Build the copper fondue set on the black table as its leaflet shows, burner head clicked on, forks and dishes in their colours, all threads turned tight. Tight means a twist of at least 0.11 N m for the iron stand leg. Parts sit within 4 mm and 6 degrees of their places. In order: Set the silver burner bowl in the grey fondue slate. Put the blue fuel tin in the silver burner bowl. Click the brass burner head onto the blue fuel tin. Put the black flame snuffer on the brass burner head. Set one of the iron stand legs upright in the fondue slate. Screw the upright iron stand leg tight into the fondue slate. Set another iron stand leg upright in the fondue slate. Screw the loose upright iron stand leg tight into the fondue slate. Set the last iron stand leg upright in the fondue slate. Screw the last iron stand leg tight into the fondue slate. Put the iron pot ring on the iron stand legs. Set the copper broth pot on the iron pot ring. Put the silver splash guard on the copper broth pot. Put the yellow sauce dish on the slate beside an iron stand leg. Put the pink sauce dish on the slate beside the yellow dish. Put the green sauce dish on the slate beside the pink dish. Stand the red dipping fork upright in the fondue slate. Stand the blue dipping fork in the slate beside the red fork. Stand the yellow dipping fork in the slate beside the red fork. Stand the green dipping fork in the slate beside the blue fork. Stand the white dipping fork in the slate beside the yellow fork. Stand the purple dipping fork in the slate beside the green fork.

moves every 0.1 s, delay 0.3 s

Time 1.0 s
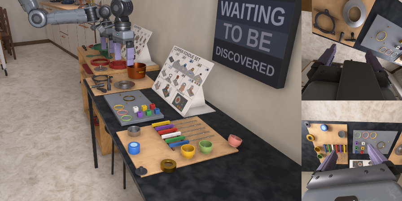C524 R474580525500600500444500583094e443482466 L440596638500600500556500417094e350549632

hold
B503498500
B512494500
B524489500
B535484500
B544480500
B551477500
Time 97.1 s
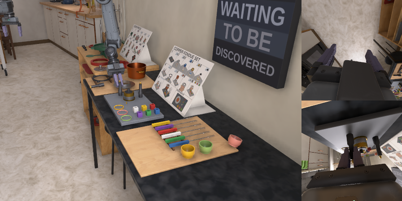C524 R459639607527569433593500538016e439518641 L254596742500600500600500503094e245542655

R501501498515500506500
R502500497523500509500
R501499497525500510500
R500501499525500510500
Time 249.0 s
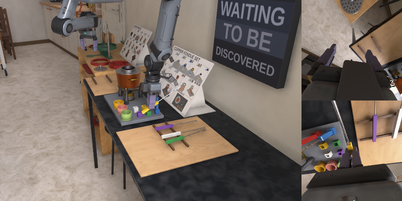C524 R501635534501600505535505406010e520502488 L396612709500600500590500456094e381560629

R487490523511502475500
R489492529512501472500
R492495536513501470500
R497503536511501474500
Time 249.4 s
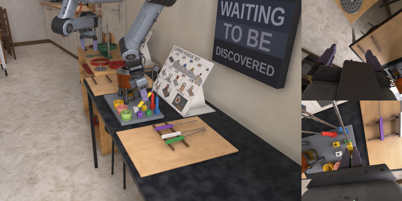C524 R495628542531593520534509406010e501514483 L396612709500600500590500456094e381560629

R503512531509501480500
R509519520505500489500
R512521510
R509514503
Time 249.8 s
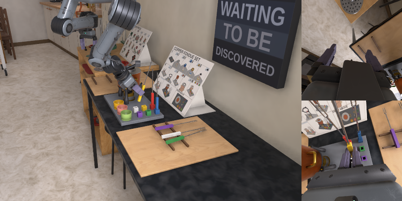C524 R493628557564569534536512408010e474532489 L396612709500600500590500456094e381560629

hold
hold
hold
hold
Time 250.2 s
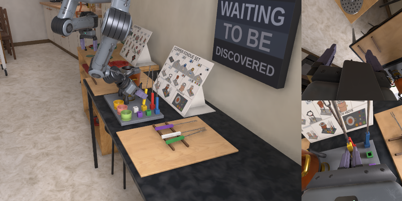C524 R497635561568564536537512408010e472537492 L397612709500600500590500456094e381560629

R500504500
R500507499501500499500
R502506499
R504503499500500499500
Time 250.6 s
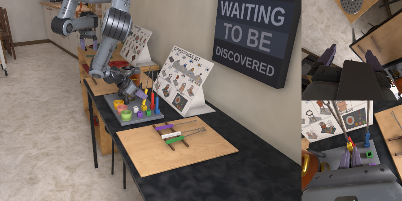C524 R496635561568564536537512408010e472537492 L396612709500600500590500456094e381560629

R502504500497500495500
R500506501495500491500
R496506502495500490500
R496507501496500490500
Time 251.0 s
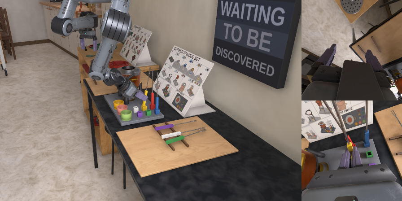C524 R497637560569562537538512408010e470539494 L396612709500600500590500456094e381560629

R497510501e480509513
R499511501e486504508
R499507499
R500502500500500500500
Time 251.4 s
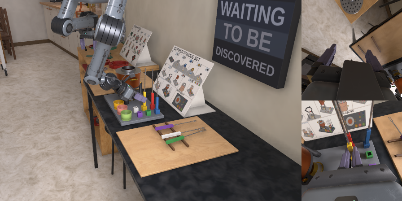C524 R495640561578554533539500408010e462545500 L396612709500600500590500456094e381560629

hold
hold
hold
R500501500500500501512
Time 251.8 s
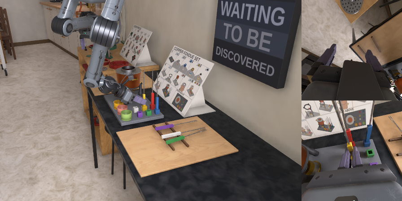C524 R495642561578553533538500408010e460545501 L396612709500600500590500456094e381560629

hold
hold
R500501500
hold
hold
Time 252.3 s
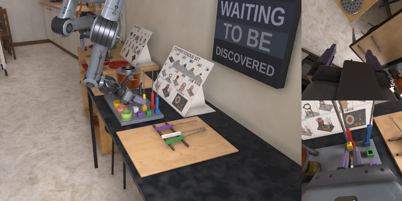C524 R495643561578554532538500408022e460545501 L396612709500600500590500456094e381560629

R494496497499500501500
R484489491498499503500
R490489477495499511500
R511495461490499521500
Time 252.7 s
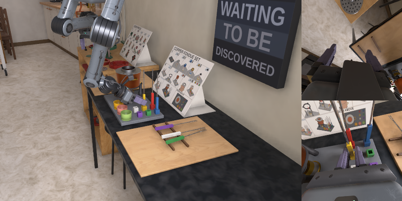C524 R494642561577554532538500408022e460544501 L396612709500600500590500456094e381560629

R528498453487498527500
R531499453487497528500
R527499456487497527500
R526499456487497527500
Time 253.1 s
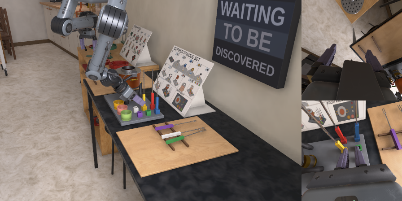C524 R497639546558577525540499408022e478529487 L396612709500600500590500456094e381560629

R527498456486497527500
R528497454486498526500
R527496453486499526500
R526495453486499526500
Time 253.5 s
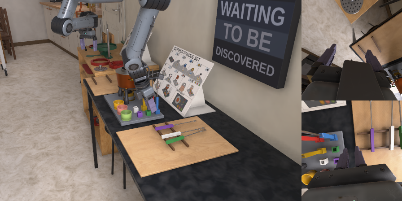C524 R508639527522597509545498411022e514505486 L396612709500600500590500456094e381560629

R527494454486498526500
R526495455487498525500
R524496458488499523500e490540501
R522498462488500522500e491554509
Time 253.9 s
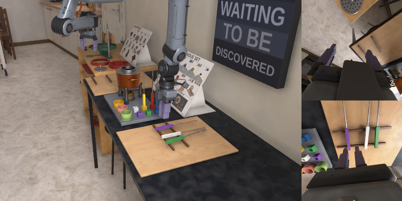C524 R520637506484598489549498413022e526497491 L396612709500600500590500456094e381560629

R515505475491500518500
R505517491496500510500
R499520499
hold
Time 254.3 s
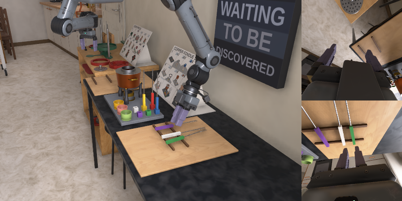C524 R530636490456586474551499414022e523516494 L397612709500600500590500456094e381560629

R501502500
R501500500500500500500
hold
hold
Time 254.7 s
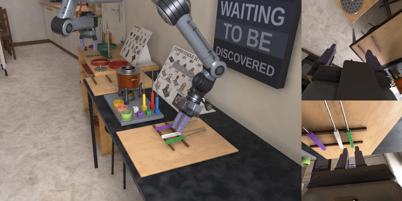C524 R530641490454584473551500414022e522523497 L396612709500600500590500456094e381560629

hold
hold
R499510500
R498520499
R498521500
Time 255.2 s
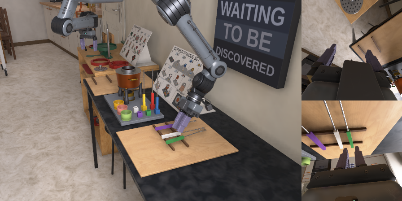C524 R530641490453584473551500414022e522523497 L396612709500600500590500456094e381560629

R498518499
R499516499
R499514500500500500484
R500509500
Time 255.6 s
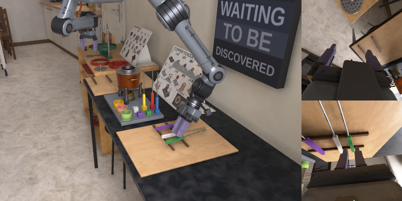C524 R529649490453584473551500414022e521531502 L396612709500600500590500456094e381560629

hold
hold
hold
hold
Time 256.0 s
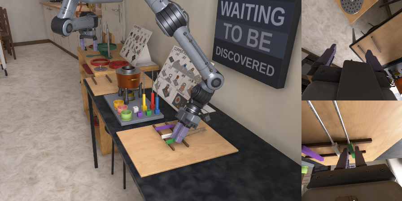C524 R529654489453584473551501414022e521535505 L396612709500600500590500456094e381560629

R500498500
R500487500501500498500
R500477501503501494500
R497478509506502489500
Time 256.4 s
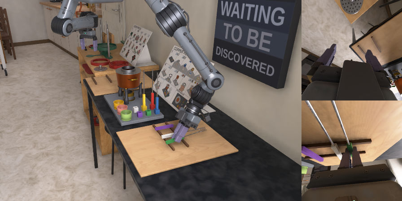C524 R529654489453584473551500414010e521534504 L396612709500600500590500456094e381560629

R491485522509503485500
R486488531511503483500e508442482
R484490536513503480500
R482490539514504478500
